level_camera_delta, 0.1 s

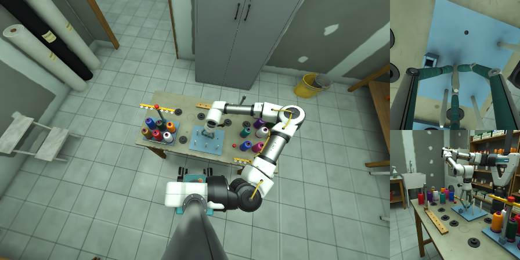R 95 982 336, -2 100 -1, -41 -2 -91, 10, tips 0 -11 199, 11 6 199, -10 6 200. Base. Camera 1036, 0 93 36, 100 0 0

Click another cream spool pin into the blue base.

R500484500500500500503t500498499i502501499m498501499 B500500500
